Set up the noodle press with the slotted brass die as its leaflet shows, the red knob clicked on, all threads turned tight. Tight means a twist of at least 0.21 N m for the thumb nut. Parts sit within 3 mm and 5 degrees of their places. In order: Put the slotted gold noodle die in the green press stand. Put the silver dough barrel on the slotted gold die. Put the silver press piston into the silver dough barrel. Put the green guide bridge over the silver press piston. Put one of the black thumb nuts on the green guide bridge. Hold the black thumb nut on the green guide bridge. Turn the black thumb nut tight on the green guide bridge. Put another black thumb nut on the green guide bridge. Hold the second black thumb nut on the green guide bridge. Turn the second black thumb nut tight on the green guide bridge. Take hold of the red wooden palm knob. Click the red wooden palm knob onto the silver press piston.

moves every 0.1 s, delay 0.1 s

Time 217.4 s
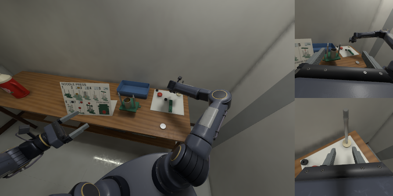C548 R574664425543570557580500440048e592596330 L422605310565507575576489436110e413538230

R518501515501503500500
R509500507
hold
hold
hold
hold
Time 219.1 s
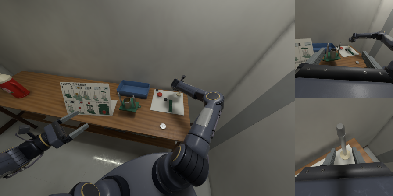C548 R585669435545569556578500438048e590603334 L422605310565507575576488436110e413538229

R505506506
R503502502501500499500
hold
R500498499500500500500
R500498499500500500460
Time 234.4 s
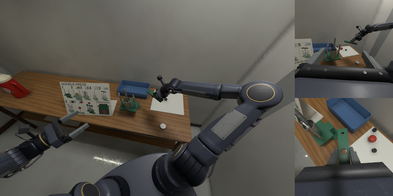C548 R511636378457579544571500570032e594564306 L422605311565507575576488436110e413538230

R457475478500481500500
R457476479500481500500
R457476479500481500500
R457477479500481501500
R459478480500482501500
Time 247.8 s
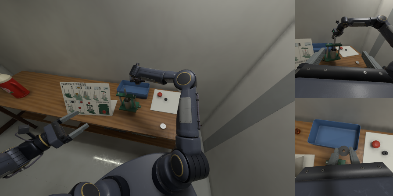C548 R478636415496582558600500506029e545573338 L422605310565507575576488436110e414538229

R461477471500496500500
R462479471500496500500
R462481469500495500500
R463483466500495500500
R466487461500495500500
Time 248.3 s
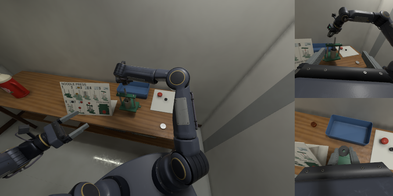C548 R457625400492582557599500515029e534568334 L422605310565507575576488436110e414538229

R472492457500495500500
R483500455500496500500
R493506456499496500500
R501508463499496501500
R505508475e508496499
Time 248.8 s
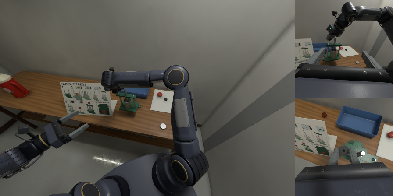C548 R446624377487582556597500523029e529562329 L422605310565507575576488436110e414538229

R505505488500499500500
hold
hold
hold
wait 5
R500502511
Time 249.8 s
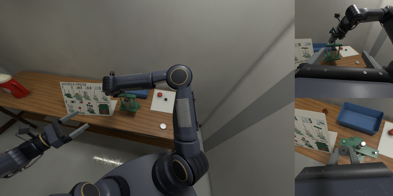C548 R447626372486582556597500524029e532561329 L422605310565507575576488436110e414538230

R497504521
R496505521
R497505516
R500505509
R501505503
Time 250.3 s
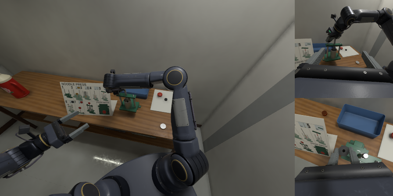C548 R446628381486582556597500524029e529565332 L422605310565507575576488436110e414538230

R501507499
R501508499
R501508499
R501506499
R501503499
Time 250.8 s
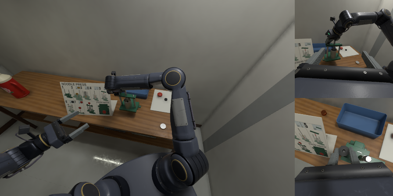C548 R446633382486582556597500524029e529566333 L422605310565507575576488436110e414538230

hold
hold
R501500499500500500517
hold
hold
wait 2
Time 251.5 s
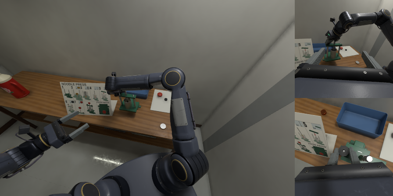C548 R446634382486582556597500524038e529567333 L422605310565507575576488436110e414538230

hold
R501499500497500499500
R501499500492500498500
R501500499487500497500
R502500498483500496500
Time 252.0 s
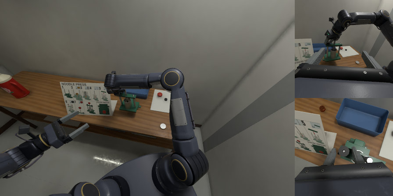C548 R446634382488586549597500524046e528568334 L422605310565507575576488436110e414538230

R501500498481500496500
R501500498481500496500
R501500498482500495500
R501501499482500495500
R501501498484500496500
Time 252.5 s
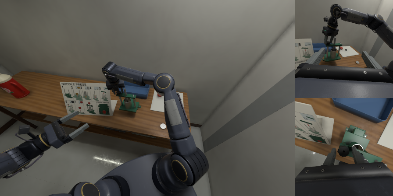C548 R446634381496599516597500524046e520577337 L422605310565507575576488436110e414538229

R502500498488500497500
R502499498492500498500
hold
R501500499499500500500
hold
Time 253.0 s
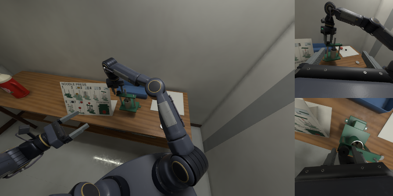C548 R446634381500600500597500525046e511584337 L422605310565507575576488436110e414538229

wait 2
R501499500
R501499500501501500460
R501499500501501500460
R501499499500500500460
R501499499
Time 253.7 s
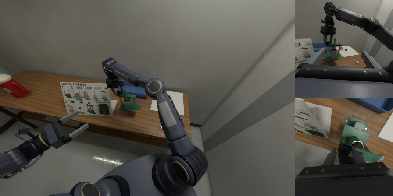C548 R446634381500600500597500524042e511584337 L422605310565507575576488436110e414538229

R501499499500500500465
hold
hold
R501500499
R501501499500503500500
R501501499500522500500
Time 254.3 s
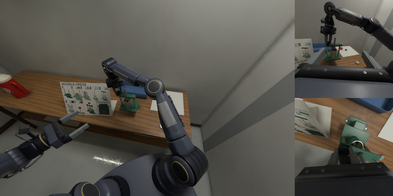C548 R446634381500600500597500524029e511584337 L422605310565507575576488436110e414538229

R501501499500542500500
R501501499500551500500
R501502499500552501500
R501502499500552501500
R501502499500554500500
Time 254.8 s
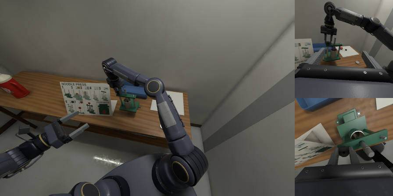C548 R446634381500600500585500448029e510583337 L422605310565507575576488436110e414538230

R501502499500554501500
R500502499500550501500
R500502499500531500500
hold
R501502499500502501500
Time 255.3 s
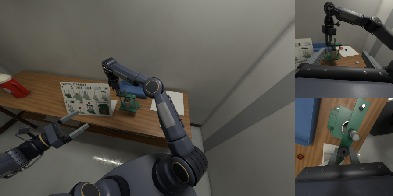C548 R446634381501600500525500403029e509582336 L422605310565507575576488436110e414538230

hold
hold
R500502499500500500510
R500502499500500500509
hold
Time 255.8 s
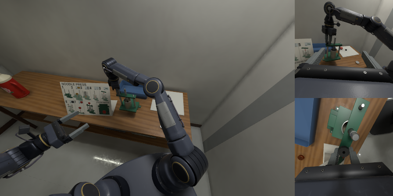C548 R446634381501600500524500403029e509582336 L422605310565507575576488436110e414538230

hold
hold
hold
R502498500500496501500
R502499500500478500500
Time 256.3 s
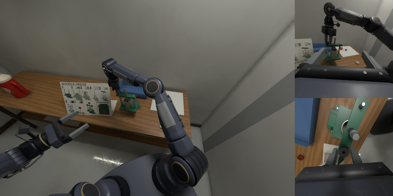C548 R445635381500600500525500403038e510582336 L422605310565507575576488436110e414538229

R502499499500458500500
R501499498500449500500
R501499499501448500500
R501500499501447500500
R502500500500447500500
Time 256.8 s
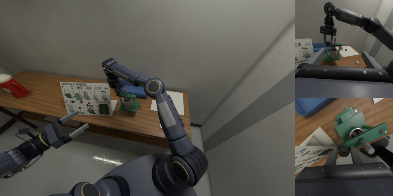C548 R445635381500600500588500452038e510583337 L422605310565507575576488436110e414538229

R502499500500448500500
R501499500500447500500
R501499499500446500500
R501499499500447500500
R501500499500447500500
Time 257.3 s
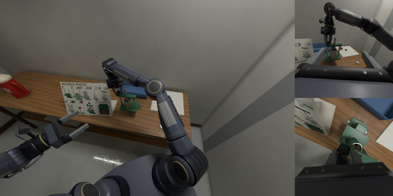C548 R446635381500600500588500548038e511585338 L422605310565507575576488436110e414538229

R501500499500447500500
R501499499500448500500
R501499499501447500500
R502499499501446500500
R502499499500447500500
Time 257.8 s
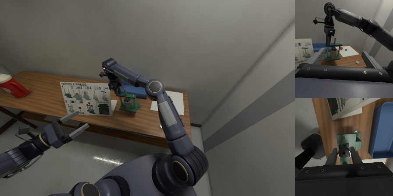C548 R446635381500600501507499600038e511586339 L422605310565507575576488436110e414538229

R501499500500448500500
R501500499500448500500
R501499499500447500500
R501499499500447500500
R501499499500446500500
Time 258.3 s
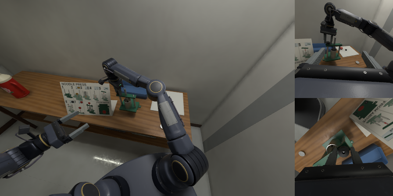C548 R446635381500600500420500561038e512588339 L422605310565507575576488436110e414538229

R502500499500450499500
R501500499500469500500
R501499499500488500500
hold
R501499499500500500479
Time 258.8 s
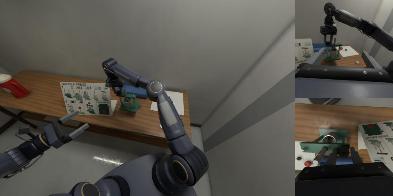C548 R446635381500600500400500507038e511589340 L422605310565507575576488436110e414538229

hold
hold
hold
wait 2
R501499499500504500500
R501499499500522500500
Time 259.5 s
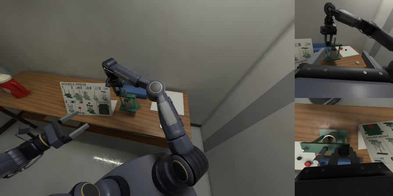C548 R446635381500600500400500507029e511589340 L422605310565507575576488436110e414538229

R501499499500542501500
R501499499500551501500
R501499499500553500500
R501499499500554500500
R501499499500554501500
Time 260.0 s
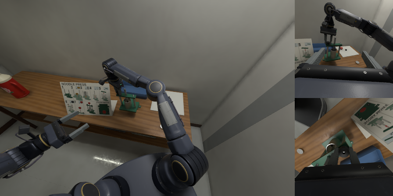C548 R446635381500600500430500571029e511588339 L422605310565507575576488436110e414538229

R501499499500553500500
R501499499500553500500
R501499499501553501500
R501499500500553500500
R501499500500554500500
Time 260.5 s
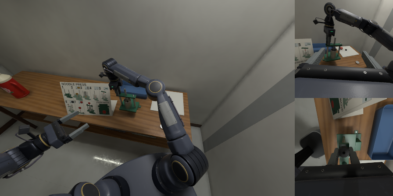C548 R446635381500600500522500598029e511587339 L422605310565507575576488436110e414538229

R501499500501554501500
R501499500500554500500
R501499500500554500500
R501499500501553500500
R501499500501553500500
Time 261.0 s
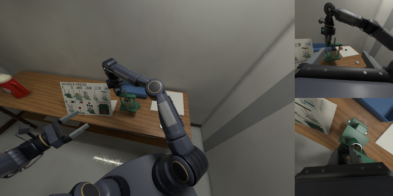C548 R446635381500600500594500534029e511586338 L422605310565507575576488436110e414538230

R501499500500553501500e499494497
R501499500500553500500
R501499500500553500500
R501499500501554500500
R501499500501553500500
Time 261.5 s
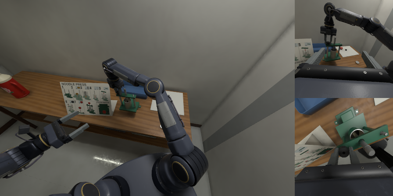C548 R446635381500600500579500439029e510583337 L422605310565507575576488436110e414538230

R501499500500549500500
R501499500500531500500
hold
hold
R501499499501500500500
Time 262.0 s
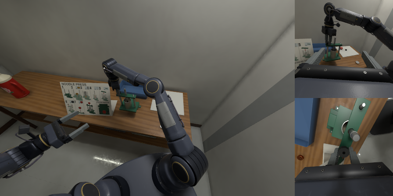C548 R446635381500600500524500403029e510582336 L422605310565507575576488436110e414538230

hold
hold
R501499500500500500510
R501499500500500500509
hold
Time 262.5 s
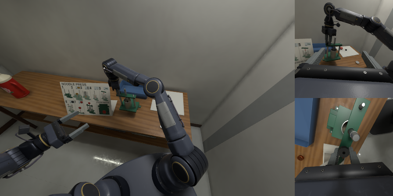C548 R446635381500600500524500403029e510582336 L422605310565507575576488436110e414538230

hold
R501500498500496500500
R501499498500477500500
R502499499500458500500
R502500500500449500500
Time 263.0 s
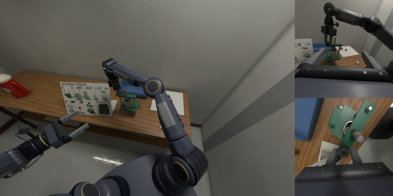C548 R445635381500600500545500411038e510582336 L422605310565507575576488436110e414538229

R502500500501447500500
R501499499500447500500
R501498499500446500500
R501499499500446500500
R502500499500446500500
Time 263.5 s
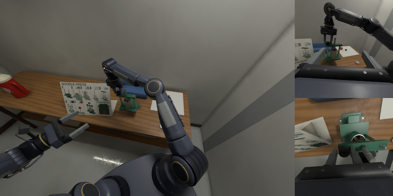C548 R446635381500600500599500490038e510584337 L422605310565507575576488436110e414538229

R501500499500447500500
R501499499500447500500
R501499499500447500500
R501499499500447501500
R501499499500448501500
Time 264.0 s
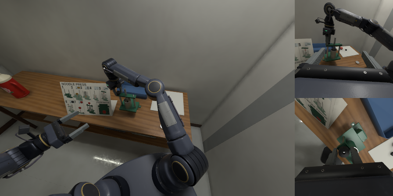C548 R446635381500600500562500579038e511586338 L422605310565507575576488436110e414538229

R502499500501448500500
R502500500501448500500
R501500499500447500500
R501499499500447500500
R501499499500446500500
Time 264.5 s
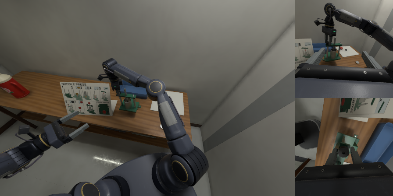C548 R446635381500600500468500595038e512587339 L422605310565507575576488436110e414538229

R502499499500447500500
R501499499500448500500
R501499499500447500500
R501500499501451500500
R501500499501468500500
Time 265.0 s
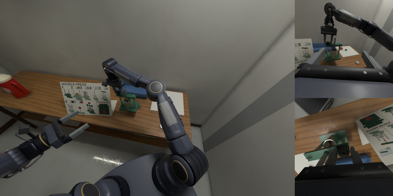C548 R446635381500600500401500516038e512589340 L422605310565507575576488436110e414538229

hold
hold
R501499499500500500479
hold
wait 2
R502499500
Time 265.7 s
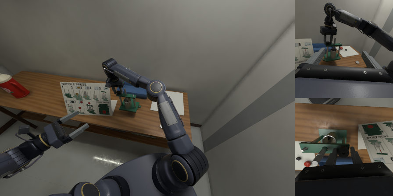C548 R445635381500600500400500507038e512589340 L422605310565507575576488436110e414538229

hold
R501499500500504500500
R501499500500523500500
R501499500500542500500
R501499500500551500500
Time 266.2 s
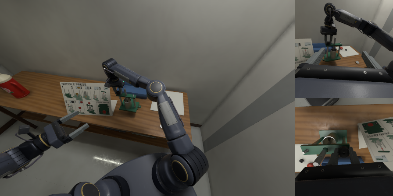C548 R446635381500600500402500521029e511589340 L422605310565507575576488436110e414538230

R501499500500555501500
R501499500500554501500
R501499500500555500500
R501499500500554501500
R501499499500554501500
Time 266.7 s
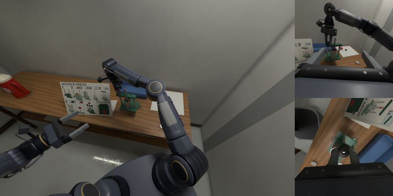C548 R446635381501600500463500593029e511588339 L422605310565507575576488436110e414538230

R501499499500555500500
R501499499500554501500
R501499499500554501500
R501499499500553500500
R501499499500552500500
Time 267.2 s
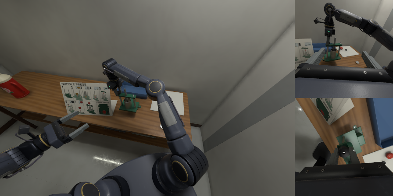C548 R446635381500600500559500581029e511586339 L422605310565507575576488436110e414538229

R501499499500554501500
R501499499500553501500
R501499499500553501500
R501499499500554501500e498495498
R501499499500554501500
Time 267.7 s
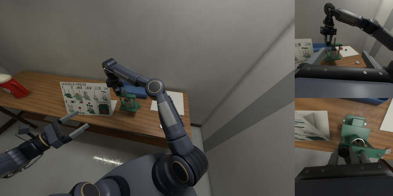C548 R446636381500600500600500495029e511585338 L422605310565507575576488436110e414538229

R501499499500552501500
R501499499500554501500
R501499499500554501500
R501499499501549501500
R501499499501530500500
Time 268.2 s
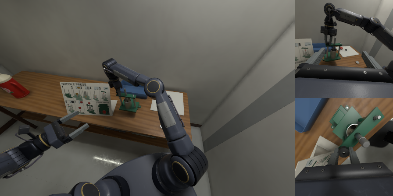C548 R446636381500600500549500413029e510583337 L422605310565507575576488436110e414538229

R500499499501511500500
hold
hold
R501499499501500500510
R501499499501500500509
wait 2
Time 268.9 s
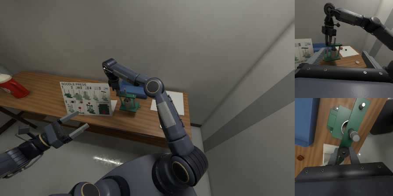C548 R446636381500600500524500403029e510582336 L422605310565507575576488436110e414538229

hold
hold
R501500500500496500500
R501499500500478500500
R501499499500458500500
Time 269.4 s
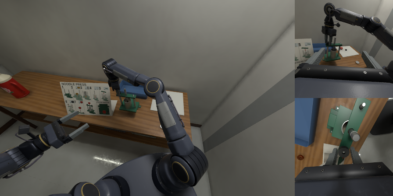C548 R446636381500600500526500403038e510582336 L422605310565507575576488436110e414538229

R502499500500449500500
R502500499500447500500
R502499500500447500500
R501499499500446500500
R501499499500447500500
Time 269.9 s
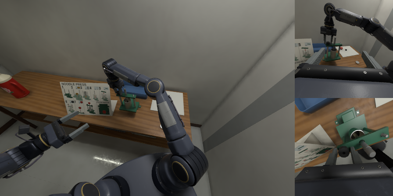C548 R446635381500600500592500460038e510584337 L422605310565507575576488436110e414538229

R501500499500447500500
R501500499500447501500
R501499499500447500500
R501499500501447500500
R501499499500446500500
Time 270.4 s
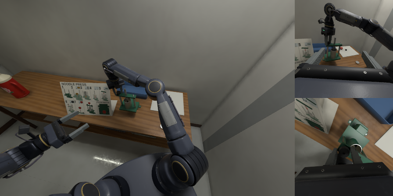C548 R446636381500600500583500556038e511586338 L422605310565507575576488436110e414538229

R502499499500448500500
R502499499500447500500
R501499499500447500500
R501500500500447500500
R501500499500447500500
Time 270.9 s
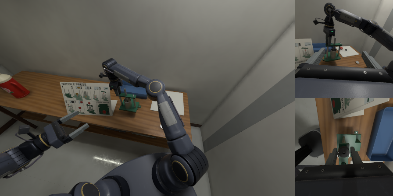C548 R446635381500600500498500600038e511587339 L422605310565507575576488436110e414538229

R501499499500447500500
R501499499500447500500
R501499499500447500500
R502499499500448500500
R502499499500450500500
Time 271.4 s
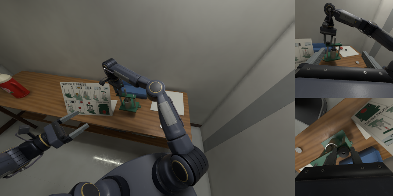C548 R446635381500600500415500552038e511589340 L422605310565507575576488436110e414538229

R501499499500469500500
R501500499500489500500
hold
R501499500500500500479
hold
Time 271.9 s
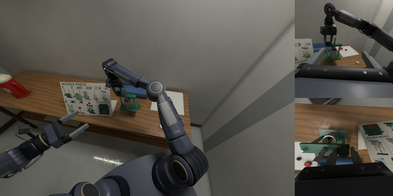C548 R446636381500600500400500507038e511589340 L422605310565507575576488436110e414538229

hold
hold
hold
hold
R501499499501504501500
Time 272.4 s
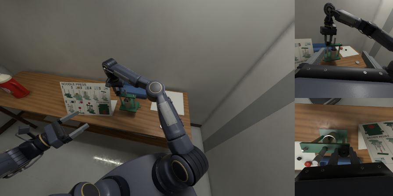C548 R446636381501600500400501507030e511589340 L422605310565507575576488436110e414538229

R501499499501522501500
R501499499500542501500
R501499499500551501500
R500499499501554501500
R500499499501554501500
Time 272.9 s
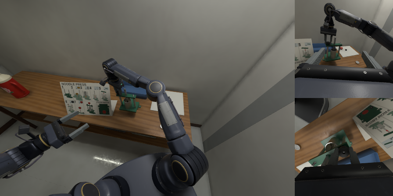C548 R446636381500600500423500564029e511589340 L422605310565507575576488436110e414538229

R500499499501553501500
R500499499501554501500
R500499499501554500500
R500499499501553500500
R500499500501553500500
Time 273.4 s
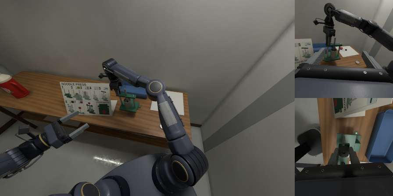C548 R446636381500600500513500599029e511587339 L422605310565507575576488436110e414538229

R500499500501553500500
R500499500501554500500
R500499500501553500500
R500499500501554500500e498494496
R500499500500554500500
